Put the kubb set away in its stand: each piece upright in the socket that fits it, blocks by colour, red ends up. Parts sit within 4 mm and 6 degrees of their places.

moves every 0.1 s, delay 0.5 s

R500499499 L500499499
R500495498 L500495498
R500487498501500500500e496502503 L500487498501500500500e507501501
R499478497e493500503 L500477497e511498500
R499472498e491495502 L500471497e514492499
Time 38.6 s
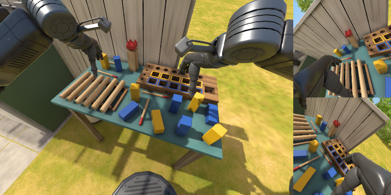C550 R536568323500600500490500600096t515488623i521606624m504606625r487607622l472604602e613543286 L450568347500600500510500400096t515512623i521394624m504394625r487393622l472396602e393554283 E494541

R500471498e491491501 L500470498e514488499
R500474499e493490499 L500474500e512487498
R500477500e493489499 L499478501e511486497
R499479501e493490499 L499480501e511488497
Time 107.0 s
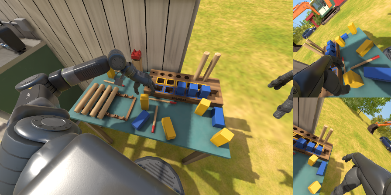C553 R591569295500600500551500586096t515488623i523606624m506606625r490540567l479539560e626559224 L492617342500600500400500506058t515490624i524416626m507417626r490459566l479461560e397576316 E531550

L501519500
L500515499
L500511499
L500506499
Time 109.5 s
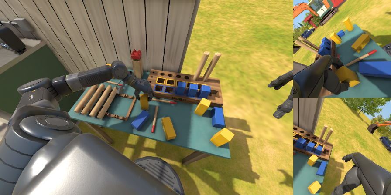C553 R591569295500600500551500586096t515488623i523606624m506606625r490540567l479539560e626559224 L492628341500600500400500506039t515482624i524427625m506427625r490460562l479461556e397579315 E531550

L532459518500503500500
L532459518500503500500r500499498l500499499
L532461519500503500500
L534463520500503500500
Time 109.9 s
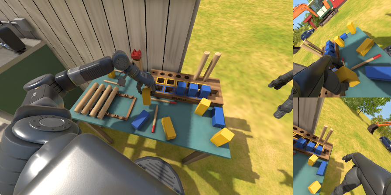C553 R591568295500600500551500586096t515488623i523606624m506606625r490540567l479539560e626559224 L498615345500600500400500508039t515482624i524428625m506427625r490460559l479460553e405579321 E531550

L537467521500503500500r499499499l500499499
L540473522501503500500
L542480524501503500500
L543488526501503500500
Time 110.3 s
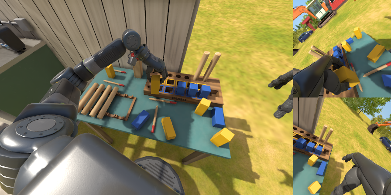C553 R591569295500600500551500586096t515488623i523606624m506606625r490540567l479539560e626559224 L511599353500600499401500512039t515482624i524427625m506427625r490459557l478459552e422579331 E531550

L544497526501503499500
L544505526501503499500
L541516525501503499500
L536527522501503500500
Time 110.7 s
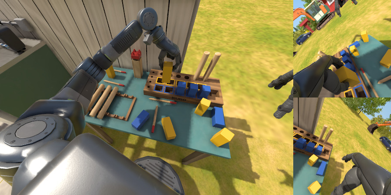C553 R591569295500600500551500586096t515488623i523606624m506606625r490540567l479539560e626559224 L528588363499600499401499517039t515482624i524427625m506427625r490458556l478458551e444573338 E531550

L525537516501503500500
L512542508501503499500
L502543503501502499500
L498537500
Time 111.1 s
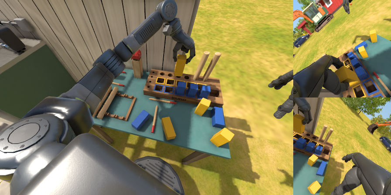C553 R591569295500600500551500586096t515488623i523606624m506606625r490540567l479539560e626559224 L546589374500600499402500521039t515482624i524427625m506427625r490458556l478458551e465567339 E531550

L498524500
L499511499
hold
L499499499
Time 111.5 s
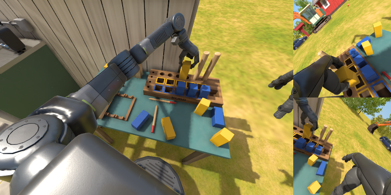C553 R591569295500600500551500586096t515488623i523606624m506606625r490540567l479539560e626559224 L553606378499600499403500526039t515482624i524427625m506427625r490458556l478458551e475570336 E531550

hold
hold
hold
L498498499500501500500
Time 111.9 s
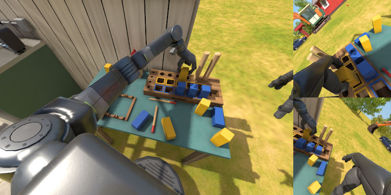C553 R591569295500600500551500586096t515488623i523606624m506606625r490540567l479539560e626559224 L553613378500600500403500526039t515482624i524427625m506427625r490458556l478458551e475574335 E531550

L497498499
hold
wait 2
L500502499501499500500
L500505499e497501500
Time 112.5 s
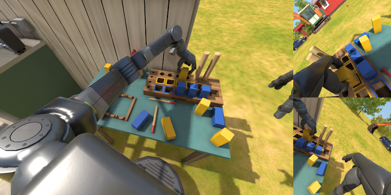C553 R591569295500600500551500586096t515488623i523606624m506606625r490540567l479539560e626559224 L552613378500600500404500526039t515482624i524427625m506427625r490458556l478458551e475573335 E531550

L500506499e498500499
L499505499
L500505498
L499506499
L499507499
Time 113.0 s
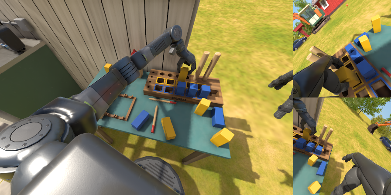C553 R591569295500600500551500586096t515488623i523606624m506606625r490540567l479539560e626559224 L552614378500600501403499526039t515482624i524427625m506427625r490458556l478458551e474574335 E531550

L499510499
L499513499
L499514499
L499514499
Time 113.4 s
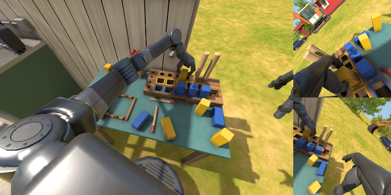C553 R591569295500600500551500586096t515488623i523606624m506606625r490540567l479539560e626559224 L553617378500600501403499526039t515482624i524427625m506427625r490458556l478458551e474575335 E531550

L499512499
L499507500
L499502500
hold
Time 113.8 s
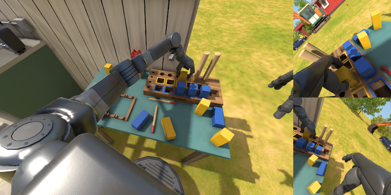C553 R591569295500600500551500586096t515488623i523606624m506606625r490540567l479539560e626559224 L552622378499600501403499526039t515482624i524427625m506427625r490458556l478458551e475577334 E531550

hold
L499499499t501489498i499506499m500506498r500499500
L499497499t499500500i500501500m500501500r500500499
L499487499t500501500i500499500m500499500r500501500
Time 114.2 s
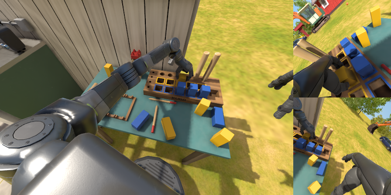C553 R591569295500600500551500586096t515488623i523606624m506606625r490540567l479539560e626559224 L553626378500600501403499526039t515482624i524428625m506427625r490458556l478458551e475578333 E531550

L497475498t500501500i500498500m500498500r500501500
L490466492497501501500t500501500i500497500m500497500
L481466485493503503500t500502500i500497500m500497500r500499500
L472471477490505505500t500507500i500492500m500492500r500501502l500501503
L466478471488506506500t500505500r500501506
L462484468486506507500t500503500r500501505l501502506e473502504
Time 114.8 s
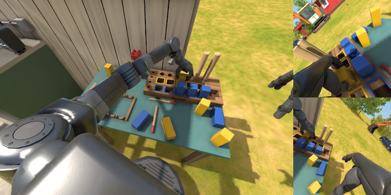C553 R591569295500600500551500586096t515488623i523606624m506606625r490540567l479539560e626559224 L553623378500600501403499526043t515485624i524426625m507426626r490459556l478458551e474577334 E531550

L461486467485507507500l500501503
L460492466484507507500r500499504l500500503
L460499466483507508500l500500502
L461509467483507508500
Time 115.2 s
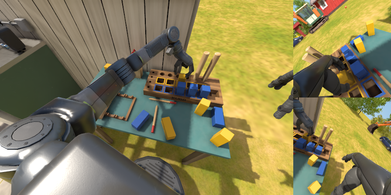C553 R591569295500600500551500586096t515488623i523606624m506606625r490540567l479539560e626559224 L544611371494599491405497530053t515488624i524420625m507420626r490459557l478459552e466576336 E531550

L463517468484507508500r500500502e478512496
L466525470484507507500l501500501e477511495
L467530471484507507500r500501501e480512494
L469533472485507507500e482512493
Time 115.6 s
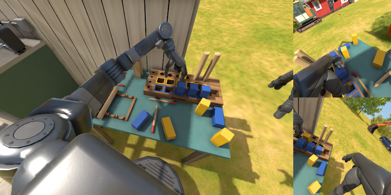C553 R591569295500600500551500586096t515488623i523606624m506606625r490540567l479539560e626559224 L528607357484595473408495540057t515490624i524417625m507417625r490459563l478460557e455579337 E531550

L470534473486507507500l500501501e485512493
L470534474486506507500e487514492
L472533475487506506500e489511493
L477529479491504505500e491508494
